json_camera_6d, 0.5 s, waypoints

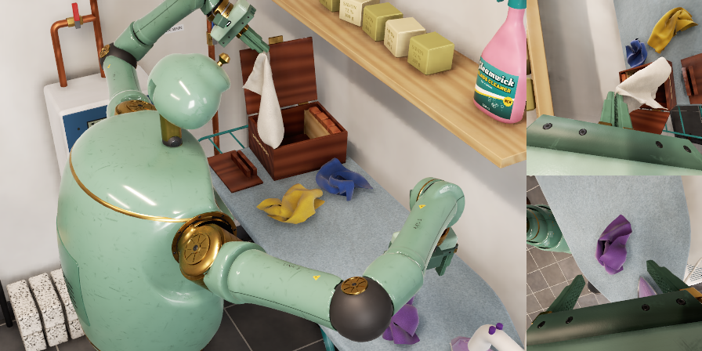R 284 190 1434, -6 69 72, 95 -19 26, 110. L -1 -308 1828, 74 60 30, -66 57 50, 2. Base. Camera 2016, -1 -82 -58
{"right": {"position": [0.284, 0.190, 1.434], "rotation": [-0.318, -0.696, 0.643, 0.946, -0.190, 0.263], "gripper": 0.110}, "left": {"position": [-0.001, -0.308, 1.828], "rotation": [-0.131, 0.565, -0.815, -0.657, 0.566, 0.498], "gripper": 0.002}, "base": [0.000, 0.000, 0.000]}

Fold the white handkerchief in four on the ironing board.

{"right": {"position": [0.284, 0.190, 1.434], "rotation": [-0.318, -0.696, 0.643, 0.946, -0.189, 0.263], "gripper": 0.110}, "left": {"position": [0.000, -0.308, 1.827], "rotation": [-0.130, 0.566, -0.814, -0.657, 0.566, 0.498], "gripper": 0.003}, "base": [0.000, 0.000, 0.000]}
